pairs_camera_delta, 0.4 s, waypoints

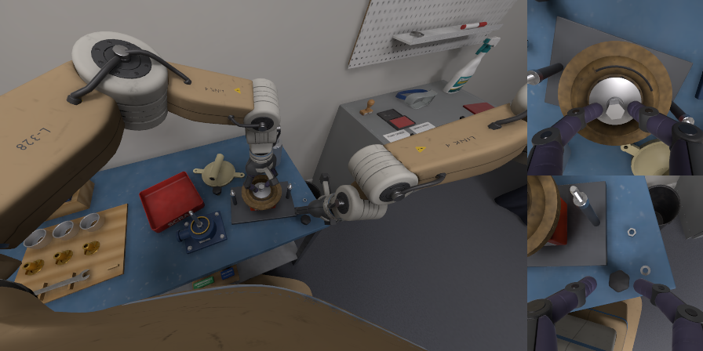R 143 112 557, -14 27 95, 99 1 14, 39, tips 0 -28 146, 0 28 146. L -7 36 593, 0 60 80, -88 37 -28, 25, tips 0 21 146, 0 -21 147. Base. Head 7 53. Camera 605, 0 -60 -80

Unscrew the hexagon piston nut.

R: position x=+0 y=+0 z=+1 grip=+1 thumb thumb_x=+0 thumb_y=+1 thumb_z=+0 index index_x=+0 index_y=+0 index_z=+0 | L: position x=+0 y=+0 z=+1 rotation rx=+0.1 ry=+30.6 rz=+40.9 grip=+1 thumb thumb_x=+0 thumb_y=+0 thumb_z=+0 index index_x=+0 index_y=+0 index_z=+0 | base forward=+0 left=+0 turn_left=+0.0
